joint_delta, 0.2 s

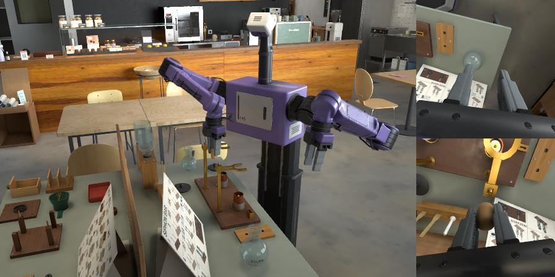R joints 123 25 69 120 89 85 -112, 361 -30 312, 0 0 -100, 13 99 0, 27. L joints 149 104 59 125 -28 -143 53, 363 419 388, 13 -7 -99, 48 88 0, 40. Torso joints 821. Base. Camera 1408 933 917, -68 -64 -36, -68 73 -2

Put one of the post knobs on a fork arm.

R498480514507503496462473 L500500500500500501500500 B500500500
